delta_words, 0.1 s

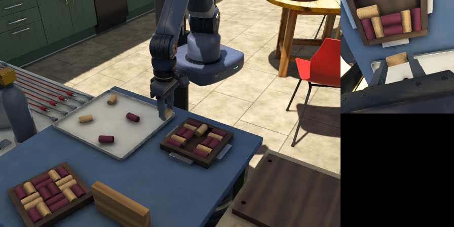R -33 600 911, 0 100 0, -47 0 -88, 47. Base. Camera 692, -2 56 83, 100 3 0

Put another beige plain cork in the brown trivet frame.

R right 52 down 4 near 13 cw 2 close 5 B500500500
